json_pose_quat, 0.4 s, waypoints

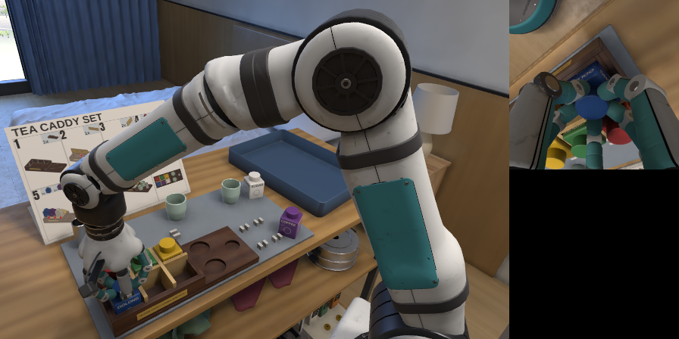R 537 134 98, 1 -6 -100, 96 -27 3, 27, tips 0 -21 146, 18 -5 144, 12 17 146, -14 19 147, -24 -7 146. Camera 89 378 651, 48 -72 -51, -80 -59 8
{"arm": {"position": [0.537, 0.134, 0.098], "rotation": [0.030, 0.798, 0.602, -0.014], "gripper": 0.027, "thumb": [0.000, -0.021, 0.146], "index": [0.018, -0.005, 0.144], "middle": [0.012, 0.017, 0.146], "ring": [-0.014, 0.019, 0.147], "little": [-0.024, -0.007, 0.146]}}

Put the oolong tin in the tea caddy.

{"arm": {"position": [0.537, 0.134, 0.096], "rotation": [0.030, 0.798, 0.602, -0.013], "gripper": 0.014, "thumb": [0.000, -0.017, 0.144], "index": [0.013, -0.004, 0.142], "middle": [0.008, 0.012, 0.144], "ring": [-0.010, 0.013, 0.144], "little": [-0.017, -0.004, 0.144]}}
